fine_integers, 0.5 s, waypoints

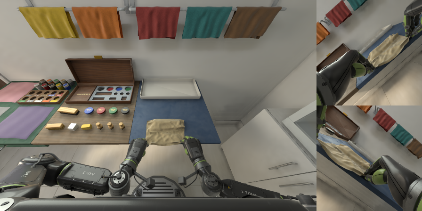R 334 -140 826, 61 13 -78, 76 16 62, 0, tips 15 40 125, 23 51 126, 4 50 126, -12 47 122, -28 49 109. L 310 68 838, 47 -12 -88, -85 23 -48, 0, tips 15 -47 124, 24 -49 125, 5 -45 125, -13 -47 122, -28 -49 109. Base. Head 0 49. Camera 98 0 1404, 66 0 -75, 0 -100 0
33441,-13992,82606,16527,20425,7161,0,1458,4017,12527,2305,5063,12583,376,5017,12635,-1244,4686,12172,-2804,4890,10935,31007,6824,83821,-16864,22083,-5625,0,1472,-4739,12430,2445,-4901,12532,482,-4535,12464,-1279,-4733,12174,-2794,-4912,10926,0,0,0,17,8499

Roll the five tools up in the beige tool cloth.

35028,-14080,85976,17238,21306,5911,0,1753,6390,11587,1972,3665,11996,452,4279,12277,-1244,4680,12173,-2796,4886,10935,32941,6826,87038,-17301,22540,-4812,12,1707,-6636,11611,1966,-3705,12034,476,-4105,12246,-1279,-4747,12176,-2786,-4908,10926,4,1,0,22,8495
